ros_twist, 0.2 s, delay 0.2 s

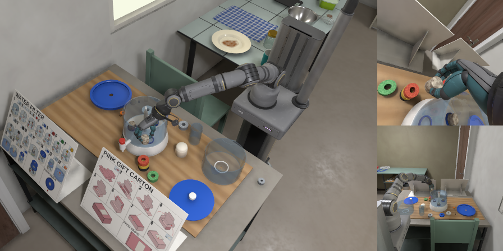R 653 -244 200, 9 2 -100, 86 -50 7, 27, tips 13 19 104, 20 59 105, 5 59 105. Base. Camera 1317 350 1317, -57 -34 -75, -61 78 11

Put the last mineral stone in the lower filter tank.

twist: {linear: {x: -0.147, y: -0.078, z: -0.079}, angular: {x: 0.00, y: 0.04, z: 0.64}}
gripper: {position: 0.012}
thumb: {thumb_x: 0.000, thumb_y: 0.000, thumb_z: 0.000}
index: {index_x: 0.000, index_y: 0.000, index_z: 0.000}
middle: {middle_x: 0.000, middle_y: 0.000, middle_z: 0.000}
cmd_vel: {linear: {x: 0.000, y: 0.000}, angular: {z: 0.00}}
